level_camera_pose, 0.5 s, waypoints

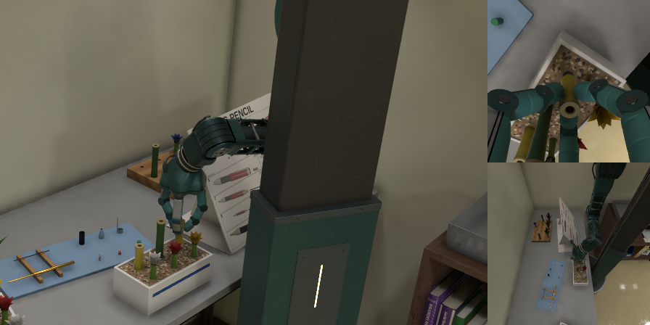R -50 868 1474, 0 100 0, 80 0 -60, 12, tips 0 -14 152, 13 7 152, -12 7 152. Base. Camera 988, 4 43 90, 100 -10 0
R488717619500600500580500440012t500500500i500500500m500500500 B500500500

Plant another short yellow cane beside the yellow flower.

R488721619500600500580500440000t500506497i491494495m508497496
